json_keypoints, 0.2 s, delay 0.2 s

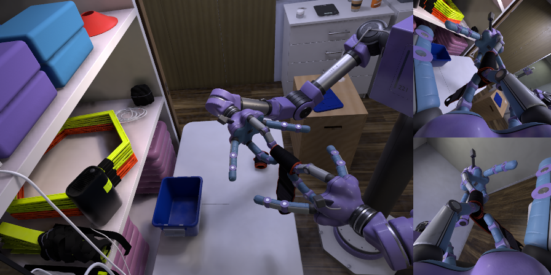R 705 -84 530, 0 99 -14, 0 -14 -99, 22, tips 0 -22 179, 140 0 163, 0 20 179, -143 0 161. L 705 -3 531, 0 -99 -14, 0 -14 99, 2, tips 0 10 181, 130 0 169, 4 -11 181, -131 0 169. Camera 1078 303 1140, -30 -66 -69, -83 54 -15
{"right": {"points": [704.7, -203.3, 546.5, 705.0, -81.5, 550.8, 704.9, -87.2, 509.3], "thumb": [0.0, -21.7, 179.4], "index": [139.8, 0.1, 163.0], "middle": [0.1, 19.7, 179.5], "ring": [-142.8, 0.1, 160.5]}, "left": {"points": [705.1, 115.7, 548.6, 705.3, -4.6, 542.0, 705.3, -1.5, 520.6], "thumb": [0.0, 10.0, 180.5], "index": [130.1, -0.1, 169.2], "middle": [4.4, -11.1, 181.0], "ring": [-130.7, -0.1, 168.9]}}

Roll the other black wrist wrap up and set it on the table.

{"right": {"points": [704.8, -203.3, 546.7, 705.1, -81.2, 553.8, 704.9, -87.7, 506.8], "thumb": [0.0, -25.1, 178.8], "index": [145.7, 0.2, 157.9], "middle": [0.1, 22.1, 178.9], "ring": [-146.7, 0.1, 157.3]}, "left": {"points": [705.1, 115.7, 548.6, 705.2, -4.5, 541.2, 705.2, -1.6, 521.4], "thumb": [0.0, 2.9, 176.7], "index": [130.2, -0.1, 169.1], "middle": [-0.4, -0.7, 175.8], "ring": [-130.2, -0.1, 169.5]}}
